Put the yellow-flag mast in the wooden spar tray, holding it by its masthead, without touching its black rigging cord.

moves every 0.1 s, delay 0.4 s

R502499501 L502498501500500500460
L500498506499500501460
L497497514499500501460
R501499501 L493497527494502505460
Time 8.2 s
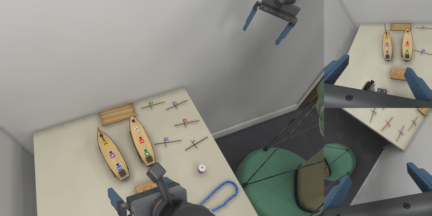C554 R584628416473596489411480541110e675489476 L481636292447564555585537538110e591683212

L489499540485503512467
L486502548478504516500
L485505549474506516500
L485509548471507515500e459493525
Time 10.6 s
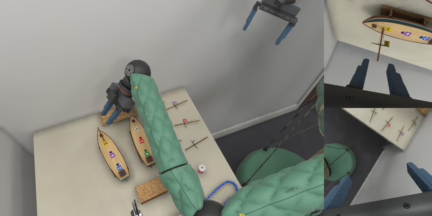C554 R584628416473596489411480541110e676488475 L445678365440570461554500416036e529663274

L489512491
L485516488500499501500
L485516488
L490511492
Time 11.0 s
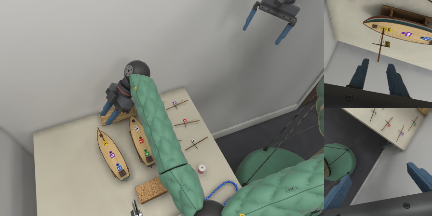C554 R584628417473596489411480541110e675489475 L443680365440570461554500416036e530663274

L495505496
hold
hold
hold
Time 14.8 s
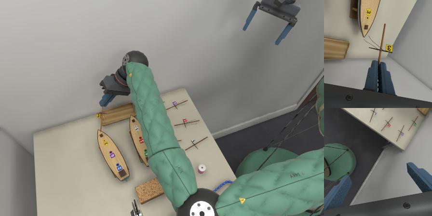C554 R584628417473596489411480541110e676489475 L441675382436574480432433471004e521635276

L505512516477535493500e496489510
L504513514477535494500
L504515512476536495500
L503517510476536495500
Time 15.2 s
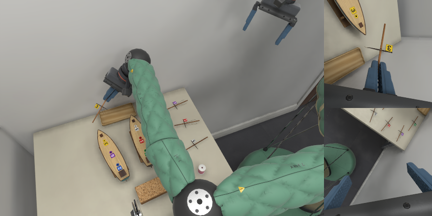C554 R584628417473596489411480541110e676489475 L442678390436576487425443535004e519628279

L503520508477535495500
L502529506482528497500e498500508
L502539504490517499500
L502536503495509499500
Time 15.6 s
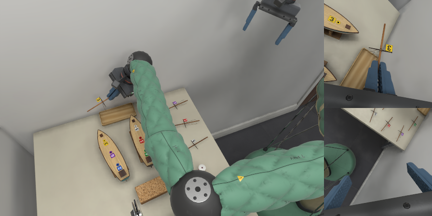C554 R584628417473596489411480541110e676489475 L444685396437577493455470584004e519624281

L502524502
L502512500
hold
hold
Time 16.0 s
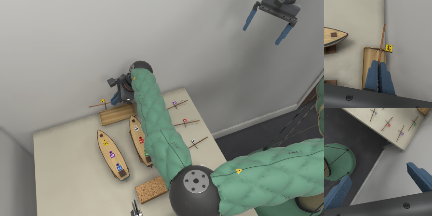C554 R584628417473596489411480541110e676489476 L444700398438578498487492599004e518626284

hold
L504503502
L508509504
L512515506499500501500
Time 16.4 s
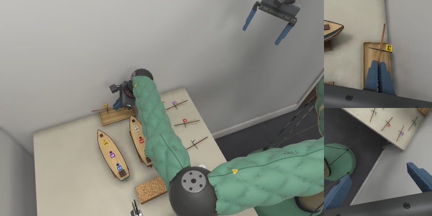C554 R584628417473596489411480541110e676489476 L444705398438579499488493599004e518628284

L515519508
L517520508500499501500
L517520508e499513513
L515517507
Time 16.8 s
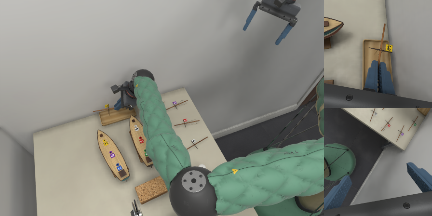C554 R584628417473596489411480541110e676489476 L446708399438578499488493599004e518630285

L512513505
L508509503
L505504502
hold
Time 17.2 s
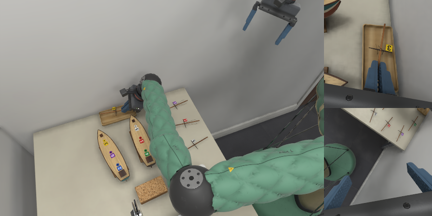C554 R584628417473596489411480541110e676489475 L453717403437578498488493599004e518635288

hold
L501498501
hold
L501498500500500500512
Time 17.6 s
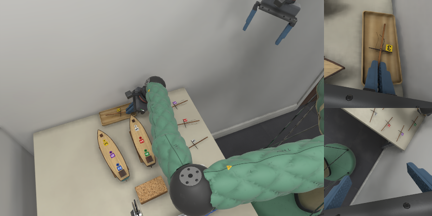C554 R584628417473596489411480541110e676489475 L456722404437578498488493599004e518637289

hold
hold
hold
hold
L503492500
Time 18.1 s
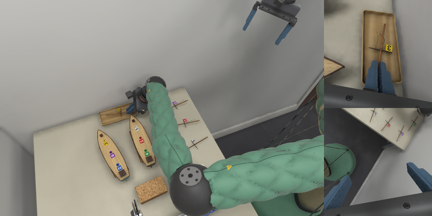C554 R584628417473596489411480541110e676489475 L456721404437578498488493599014e518637289

L505484499
L509471498
L514460497
L516453497e499477492
